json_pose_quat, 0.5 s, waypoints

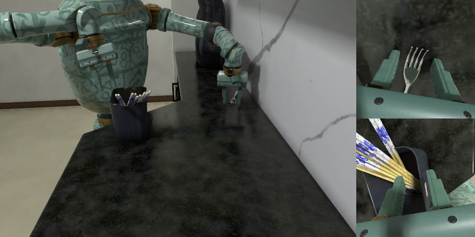R 425 -279 179, 31 1 -95, -62 -76 -21, 32. L 565 204 19, -7 14 -99, -89 -45 0, 47. Camera 1235 -818 479, -63 66 -40, 73 68 -3
{"right": {"position": [0.425, -0.279, 0.179], "rotation": [0.059, -0.926, 0.344, -0.146], "gripper": 0.032}, "left": {"position": [0.565, 0.204, 0.019], "rotation": [0.042, -0.849, 0.522, 0.066], "gripper": 0.047}}

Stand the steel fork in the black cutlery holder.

{"left": {"position": [0.564, 0.205, 0.011]}}
